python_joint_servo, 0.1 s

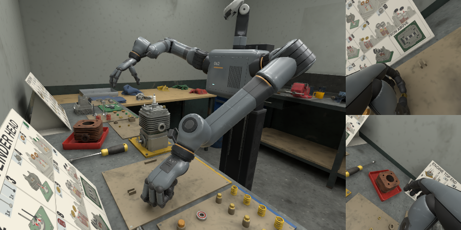R joints 91 109 -89 133 74 -57 57, 526 -330 232, -2 0 -100, 99 -10 -2, 96, tips 17 -21 118, 30 113 120, 6 114 121, -19 114 117. L joints 88 52 -122 79 56 -25 83, 724 245 -1, 0 0 -100, -100 -5 0, 0, tips 17 -34 107, 25 -55 109, 6 -44 71, -13 -40 63. Torso joints 669. Base. Camera 977 583 379, -62 -73 -29, -77 64 4
right.servo_j([1.584, 1.905, -1.560, 2.323, 1.294, -0.997, 1.000])
right.gripper.move(0.096)
right.move_thumb(0.017, -0.021, 0.118)
right.move_index(0.030, 0.113, 0.120)
right.move_middle(0.006, 0.114, 0.121)
right.move_ring(-0.019, 0.114, 0.117)
left.servo_j([1.532, 0.906, -2.125, 1.385, 0.981, -0.442, 1.446])
left.gripper.move(0.000)
left.move_thumb(0.017, -0.034, 0.107)
left.move_index(0.025, -0.055, 0.109)
left.move_middle(0.006, -0.044, 0.071)
left.move_ring(-0.013, -0.040, 0.063)
torso.move(0.669)
base.move(0.000, 0.000, 0.000)

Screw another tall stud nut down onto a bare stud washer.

right.move_thumb(0.017, -0.020, 0.118)
right.move_middle(0.006, 0.115, 0.121)
right.move_ring(-0.018, 0.114, 0.117)
left.move_thumb(0.018, -0.038, 0.105)
left.move_index(0.025, -0.050, 0.107)
left.move_middle(0.006, -0.044, 0.068)
left.move_ring(-0.013, -0.040, 0.060)
